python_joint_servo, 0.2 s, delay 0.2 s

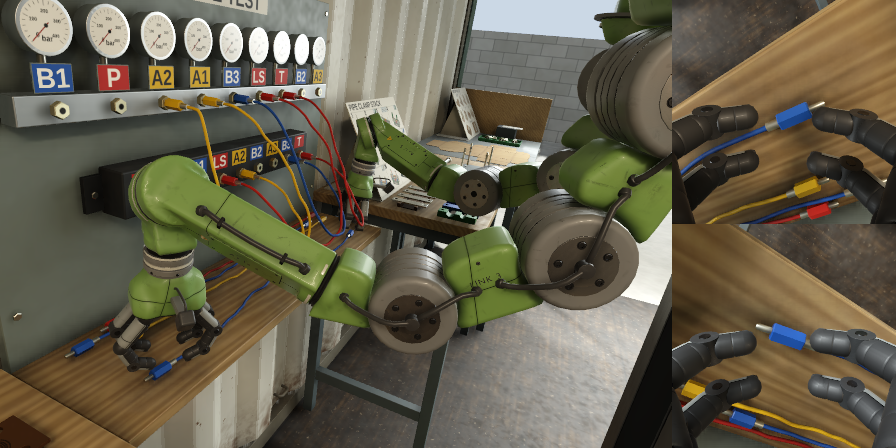R joints 15 11 42 56 137 130 -4, 582 -314 27, 11 4 -99, -54 84 -2, 34, tips 19 -25 130, 18 25 131, -18 25 131, -18 -25 131. L joints 16 16 29 67 133 136 -8, 582 320 28, 11 -4 -99, 54 84 3, 34, tips 18 25 131, 18 -25 131, -18 -26 131, -18 25 130. Torso joints 662. Base. Camera 176 708 452, 37 -86 -36, -90 -43 10
right.servo_j([0.264, 0.193, 0.741, 0.970, 2.391, 2.273, -0.063])
right.gripper.move(0.034)
right.move_thumb(0.019, -0.025, 0.130)
right.move_index(0.018, 0.025, 0.131)
right.move_middle(-0.018, 0.025, 0.131)
right.move_ring(-0.018, -0.025, 0.131)
left.servo_j([0.274, 0.287, 0.513, 1.163, 2.324, 2.372, -0.141])
left.gripper.move(0.034)
left.move_thumb(0.018, 0.025, 0.131)
left.move_index(0.018, -0.025, 0.131)
left.move_middle(-0.018, -0.026, 0.131)
left.move_ring(-0.018, 0.025, 0.130)
torso.move(0.662)
base.move(0.000, 0.000, 0.000)

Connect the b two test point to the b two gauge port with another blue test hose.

right.servo_j([0.253, 0.116, 0.713, 1.139, 2.431, 2.191, 0.269])
right.gripper.move(0.035)
right.move_index(0.018, 0.026, 0.131)
right.move_middle(-0.018, 0.025, 0.130)
left.servo_j([0.262, 0.223, 0.476, 1.323, 2.378, 2.273, 0.207])
left.gripper.move(0.035)
left.move_thumb(0.018, 0.026, 0.131)
left.move_ring(-0.018, 0.025, 0.131)
